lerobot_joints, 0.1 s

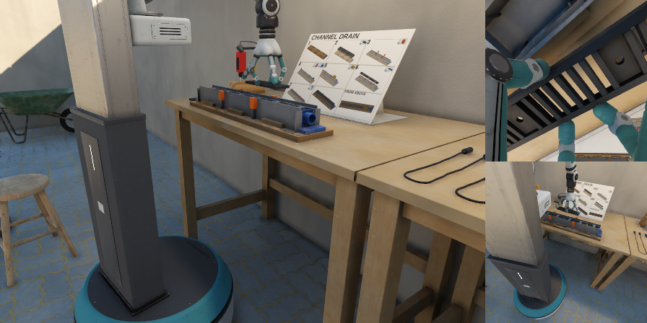R joints 26 29 125 0 25 -10, 435 -184 977, 0 -1 -100, 96 -27 1, 58, tips 0 -38 146, 111 -36 131, 21 30 146, -21 30 146, -110 -36 132. Torso joints 823. Base. Camera -463 -1005 1100, 64 69 -34, 73 -69 -1
{"j1.pos": 26.1, "j2.pos": 29.4, "j3.pos": 125.4, "j4.pos": -0.4, "j5.pos": 24.8, "j6.pos": -10.1, "grip.pos": 37, "thumb_x.pos": 0.0, "thumb_y.pos": -37.8, "thumb_z.pos": 146.3, "index_x.pos": 110.7, "index_y.pos": -36.2, "index_z.pos": 131.2, "middle_x.pos": 20.8, "middle_y.pos": 30.2, "middle_z.pos": 145.6, "ring_x.pos": -21.1, "ring_y.pos": 30.2, "ring_z.pos": 146.0, "little_x.pos": -110.0, "little_y.pos": -35.9, "little_z.pos": 131.5, "t1.pos": 822.9, "forward.pos": 0.0, "left.pos": 0.0, "turn_left.pos": 0.0}

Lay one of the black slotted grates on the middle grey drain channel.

{"j1.pos": 22.9, "j2.pos": 25.5, "j3.pos": 131.9, "j4.pos": 0.2, "j5.pos": 22.6, "j6.pos": -9.0, "grip.pos": 27, "thumb_x.pos": 0.0, "thumb_y.pos": -14.0, "thumb_z.pos": 136.2, "index_x.pos": 110.7, "index_y.pos": -36.3, "index_z.pos": 131.4, "middle_x.pos": 13.9, "middle_y.pos": 13.4, "middle_z.pos": 138.8, "ring_x.pos": -13.6, "ring_y.pos": 11.6, "ring_z.pos": 138.9, "little_x.pos": -110.9, "little_y.pos": -35.9, "little_z.pos": 131.1, "t1.pos": 823.0, "forward.pos": 0.2, "left.pos": 0.0, "turn_left.pos": 0.0}
